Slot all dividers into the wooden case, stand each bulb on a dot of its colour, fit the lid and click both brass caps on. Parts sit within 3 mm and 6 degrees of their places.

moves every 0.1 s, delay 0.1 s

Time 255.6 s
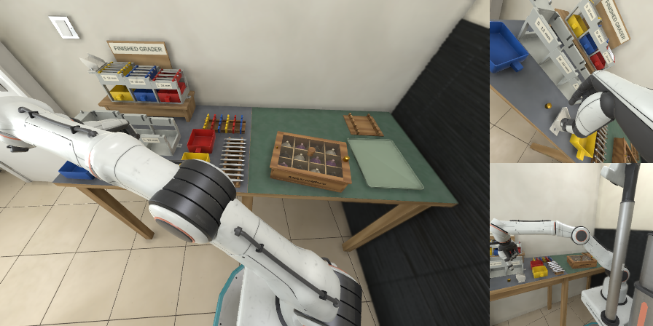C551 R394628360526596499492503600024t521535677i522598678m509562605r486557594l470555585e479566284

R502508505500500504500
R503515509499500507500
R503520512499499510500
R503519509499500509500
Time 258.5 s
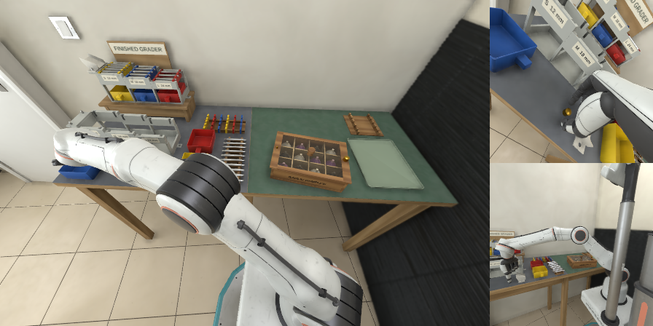C551 R390654366512599499491502600023t521535677i522598678m509562605r486557594l470555585e481567288

hold
Rt500505500i500495500
Rt500505500i500495500
Ri500494500
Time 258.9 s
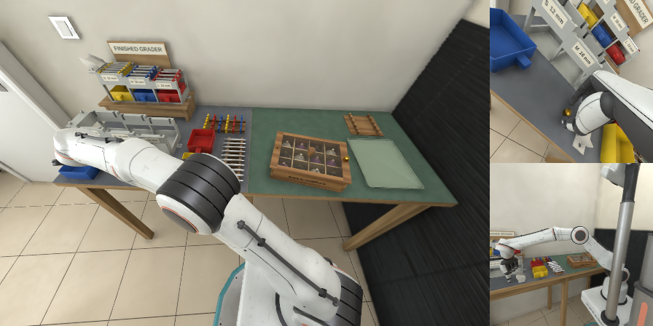C551 R390654367512599499491502600016t522542677i521596678m509562605r486557594l470555585e481567288

Rt500504500i500493500
Rt500504500i501492500
Rt500505500i501491499
Rt499505500i501490499
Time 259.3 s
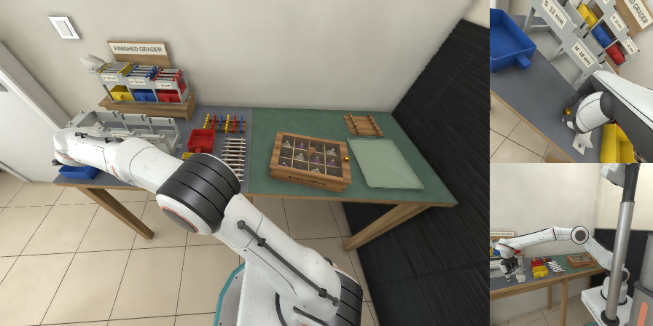C551 R390653367512599500491502600009t522547677i521592679m509562605r486557594l470555585e481566288

Rt500505500i501491499
Rt500500499i501495499
Rt500505498i501492498m500500499r500501499l500500499
Rt501510497i502488496m500500496r500500496l500500496
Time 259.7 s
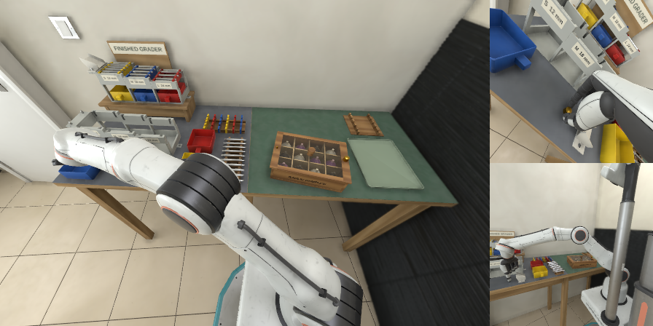C551 R390653367512599499491502600004t521549677i522588679m509562605r486557594l470555585e481567288

Rt501515496i502485495m500499495l501501496
Rm500500495r500500496l501501496
Rm500500495r500500496l501501496
Rt502513496m500500496r500500496
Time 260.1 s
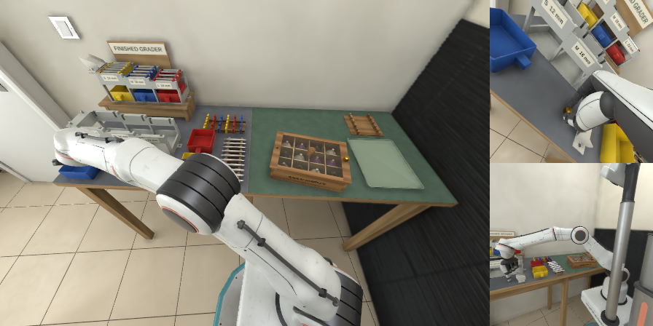C551 R390654367512599499491502600002t521551676i522587678m509562600r486557589l470556580e481567288

Rm500500496r500501496l500501497
R501502498m500500496r500501496l500501497
R501497498
R501489498i502485495m500500496r499501496l500501497
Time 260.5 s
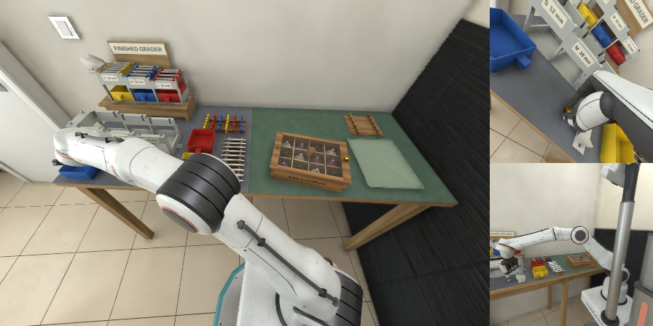C551 R390654366512599499491502600002t522551676i522587678m509562595r486558584l470558576e480567288

R501474499m500500496
R502461499
R502451500i502486496m500501497r500502499l500501499
R503451500
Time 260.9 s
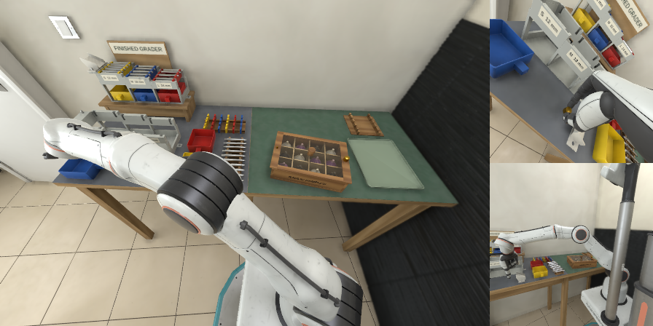C551 R390641366512599498491503600002t522551676i522586678m510562591r486558581l469558573e483564287

R510462501
R521476502m500501500r499502499
R538488505500501499500
R552495507
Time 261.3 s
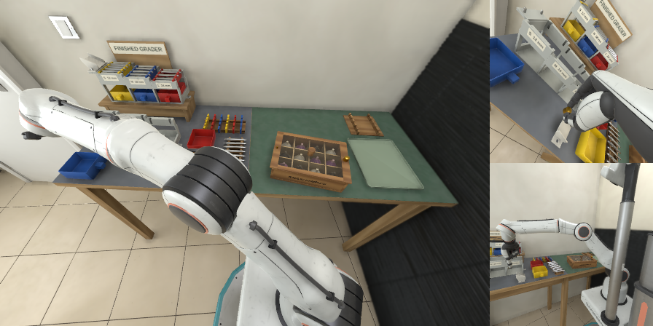C551 R396627367512599498491503600003t522551676i522586678m510564589r485561580l469559573e490557285

R561499507500501500500
R567499508
R567499508500502500500
R567499509
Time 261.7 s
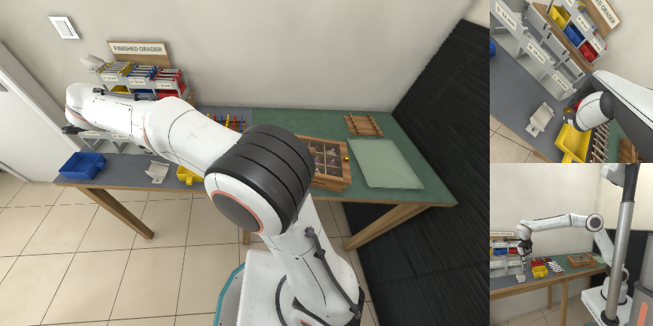C551 R423627370512599499492502600003t522551676i522586678m510564589r485561580l469559573e509544279

R567500509
R567499509500501499500
R566499508500502499500
R567499508500502499500
